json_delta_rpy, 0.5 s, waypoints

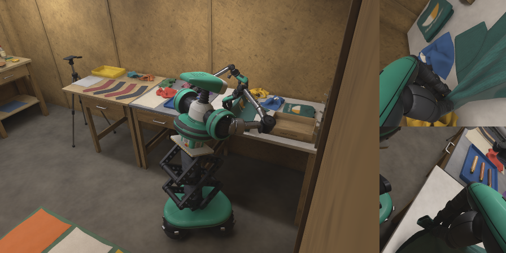R 345 54 146, -1 1 -100, -48 88 1, 1, tips 14 34 125, 20 50 125, 3 52 126, -12 48 122, -27 49 109. L 699 260 144, 19 9 -98, -48 88 -1, 2, tips 15 -33 125, 21 -51 126, 3 -50 126, -12 -48 122, -27 -49 109. Base. Camera -853 -1352 1164, 44 72 -53, 83 -55 -5

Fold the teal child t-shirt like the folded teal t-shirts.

{"right": {"position": {"x": -23.3, "y": 41.6, "z": -25.5}, "rotation": {"roll": 0.1, "pitch": 0.1, "yaw": 0.0}, "grip": 0.00, "thumb": {"thumb_x": 4.7, "thumb_y": 34.4, "thumb_z": -15.8}, "index": {"index_x": -1.1, "index_y": -18.5, "index_z": -8.8}, "middle": {"middle_x": 2.2, "middle_y": -9.6, "middle_z": -5.1}, "ring": {"ring_x": 0.1, "ring_y": 0.2, "ring_z": -0.3}, "little": {"little_x": 0.1, "little_y": 0.0, "little_z": 0.0}}, "left": {"position": {"x": -21.7, "y": 40.8, "z": -24.8}, "rotation": {"roll": -1.7, "pitch": 2.9, "yaw": 0.0}, "grip": 0.00, "thumb": {"thumb_x": 4.4, "thumb_y": -35.3, "thumb_z": -15.9}, "index": {"index_x": -2.0, "index_y": 20.9, "index_z": -9.2}, "middle": {"middle_x": 1.3, "middle_y": 9.3, "middle_z": -5.1}, "ring": {"ring_x": -0.2, "ring_y": 0.4, "ring_z": -0.6}, "little": {"little_x": -0.4, "little_y": -0.7, "little_z": 0.0}}}
